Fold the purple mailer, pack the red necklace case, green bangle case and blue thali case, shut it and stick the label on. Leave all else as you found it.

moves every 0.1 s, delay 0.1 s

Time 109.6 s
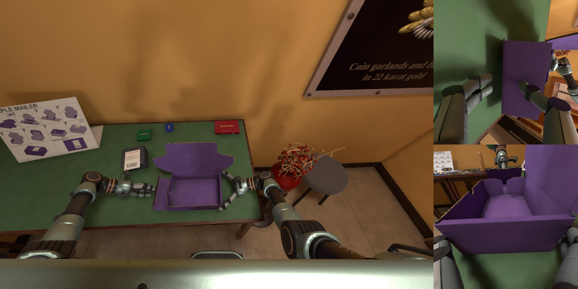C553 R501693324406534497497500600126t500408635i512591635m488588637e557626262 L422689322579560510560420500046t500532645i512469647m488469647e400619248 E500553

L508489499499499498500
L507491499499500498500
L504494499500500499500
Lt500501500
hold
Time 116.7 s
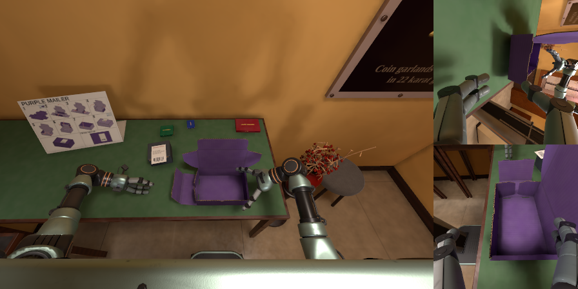C553 R528670318426567498497500600126t500414639i512585641m488585640e574630239 L424680323585552502552415501054t500536646i512465646m488465647e403617253 E500553

hold
hold
hold
hold
hold
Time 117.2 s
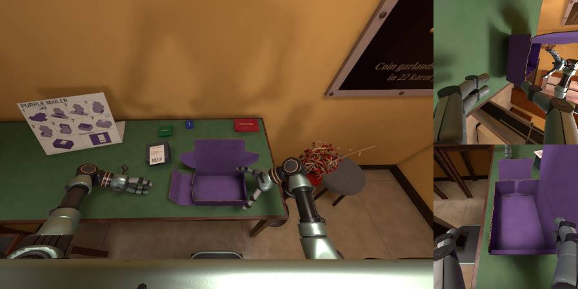C553 R526671317426567498497500600126t500414639i512585641m488585640e569630239 L422679322585553502553415501054t500536646i512465646m488465647e398617252 E500553

hold
hold
hold
R501500500500500499500t500503502i500497502m500497502 L505502501
R500500501i500495502m500495502 L507506503
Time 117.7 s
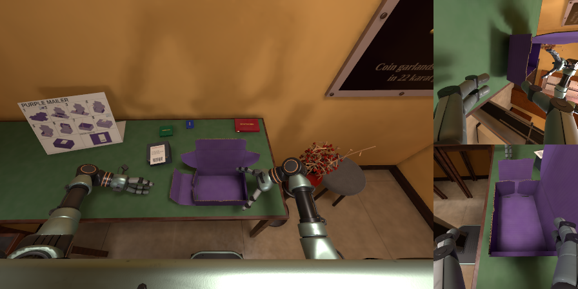C553 R526671317426567498497500600126t500414639i512584641m488584641e569630239 L422680322585553502553415501054t500536646i512465646m488465647e398617253 E500553

R500500503500500499500t500513506i500487505m500487505 L509508504500501499500
R501501503500501498500t500504502i500494503m500494503 L511507505t500501500
R502501503t500502502i500499502m500499502 L511507505500500499500
R502500502500500498500i500498502m500498502 L511507504
R502500502t500501501i500498502m500498502 L510507503
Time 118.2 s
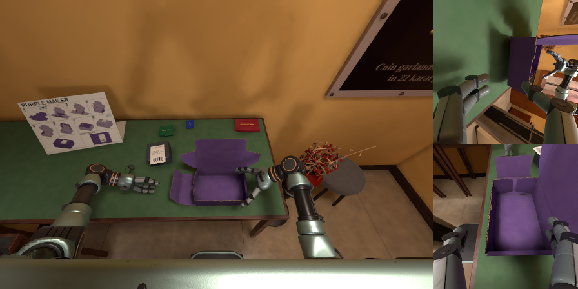C553 R526671319428569498498500600126t500420643i512577645m488577645e568630241 L427684325586551501551414501054t500536646i512465646m488465647e403618258 E500553

R501501501500500498500t500505503i500494502m500494502 L510507504501501500500
R501501502t500507502i500495501m500495501 L510508504501501499500
R501500503500501499500i500495500m500495500 L510507504i500499500m500499500
R501500503501501498500t500504501i500496500m500496500 L511506503
R501500502t500504500i500496500m500496500 L511505502500500500500
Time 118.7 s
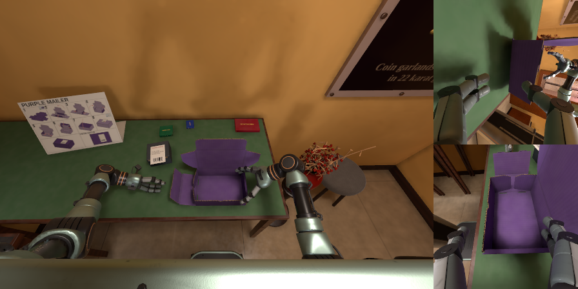C553 R527672321430572499499500600124t500428646i512569647m488569647e567630242 L433689328586550501550414500055t500536646i512464646m488465646e408618263 E500553

R501500502500500499500t500504500i500496500m500496500 L510505501
R501501502500500498500t500504500i500496500m500496500 L509504500
R501501502500500498500t500503500i500496500m500496500 L509502500
R501500502500500498500t500503500i500496500m500496500 L509502500
R501500502t500503500i500496500m500496500 L509502499
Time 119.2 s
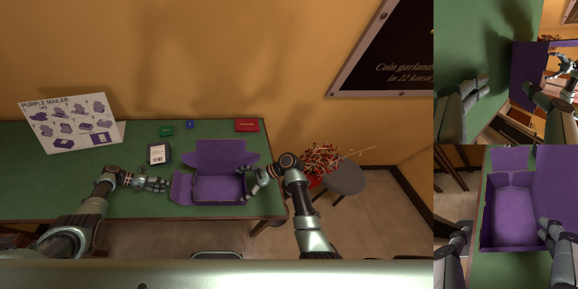C553 R527673323432574499499500600112t500434646i512562647m488563647e566630244 L438691328586550501550414500055t500536646i512464646m488464646e411619265 E500553

R501501502500501499500t500507500i500496500m500496500 L508502499
R501501503500501498500t500503500i500496500m500496500 L505501499
R501501503t500506500i500496500m500496500 L502500499
R498503503t500502500i500496500m500496500
R496505502t500506500i500496500m500496500
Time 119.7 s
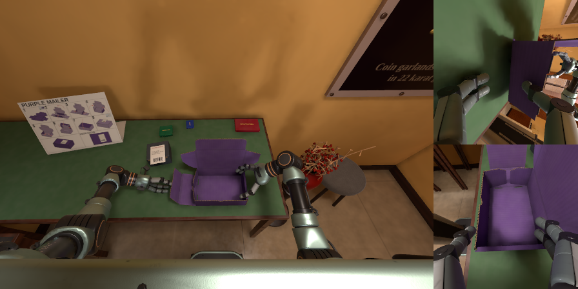C553 R527674325434575500500500600100t500440646i512557647m488557647e565630245 L440692328586550501550414500055t500536646i512464646m488464646e412619265 E500553

R493507503i500496500m500496500
R492509503t500506500i500496500m500496500
R490510503t500507500i500496500m500496500
R490511503i500496500m500496500
R489512503t500506500i500496500m500496500
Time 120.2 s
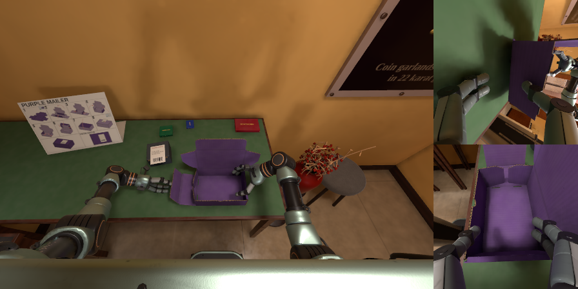C553 R523679327434575499500500600086t500448646i512552647m488552647e561630247 L440692328586550501550414500055t500536646i512464646m488464646e412619265 E500553

R489513502i500496500m500496500
R488513500t500506500i500496500m500496500
R487514500t500504500i500495500m500495500
R487515500t500506500m500495500
R486516500t500503500i500495500m500495500
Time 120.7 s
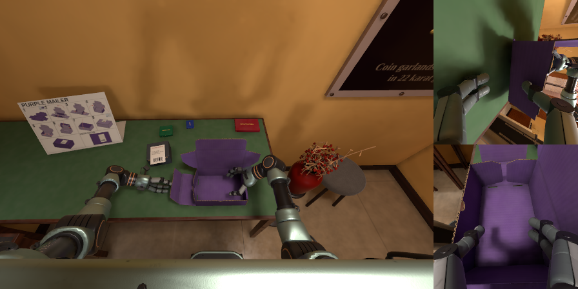C553 R515688328434575499500500600071t500456646i512545647m488545647e555629250 L440692328586550501550414500055t500536646i512464646m488464646e412619265 E500553

R486516500t500506500i500495500m500495500
R486515499t500504500i500492500m500495500
R489512499t500504500i500495500m500495500
R490511500t500505500i500495500m500495500
R492509500i500495500m500495500
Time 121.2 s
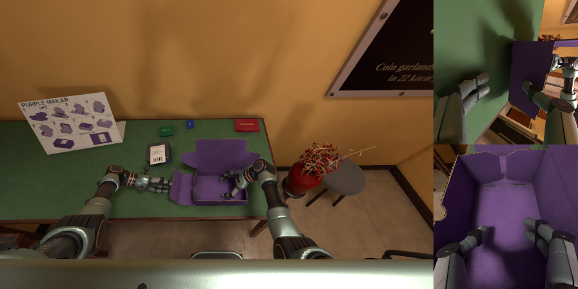C553 R509695328434575499500500600059t500462646i512538647m488539647e551629252 L440692328586550501550414500055t500536646i512464646m488464646e412619265 E500553

R494507499m500495500
R497506499t500507498i500495499m500495499
R500506499t500501500i500498500m500498500 L502498499
Rt500499500 L509499499
R501505496499500499500m500500501 L516499499
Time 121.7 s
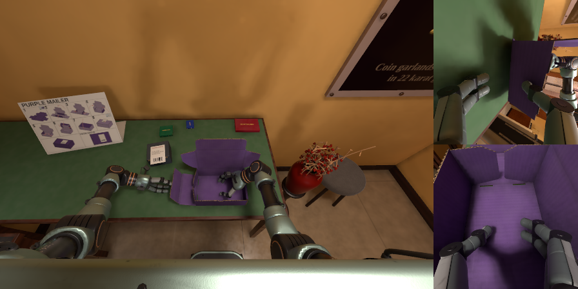C553 R506698330434575501500499600048t500467646i512533647m488533646e550628254 L441692329586550501550414500055t500536646i512464646m488464646e413620265 E500553

Rt500499500 L520499500
L520499501t500501500
Rm500500502 L520500500
L520500499
L521499499
